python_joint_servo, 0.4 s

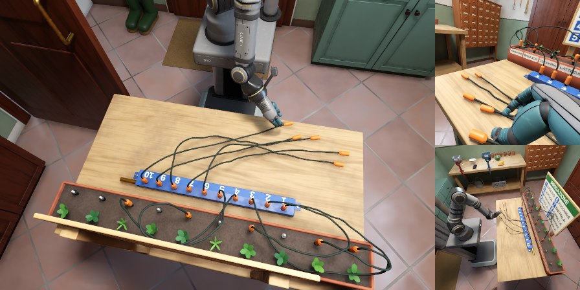R joints -38 28 -14 135 -47 -40 72, 372 261 66, -19 55 -82, 94 34 1, 13, tips 13 22 104, 13 57 105, 5 37 62. Torso joints 577. Base. Camera 871 182 892, -40 -13 -91, -21 98 -4
arm.servo_j([-0.661, 0.483, -0.240, 2.360, -0.819, -0.692, 1.265])
arm.gripper.move(0.013)
arm.move_thumb(0.013, 0.022, 0.104)
arm.move_index(0.013, 0.057, 0.105)
arm.move_middle(0.005, 0.037, 0.062)
torso.move(0.577)
base.move(0.000, 0.000, 0.000)

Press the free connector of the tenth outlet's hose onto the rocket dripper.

arm.servo_j([-0.657, 0.572, -0.235, 2.339, -0.783, -0.744, 1.207])
arm.gripper.move(0.012)
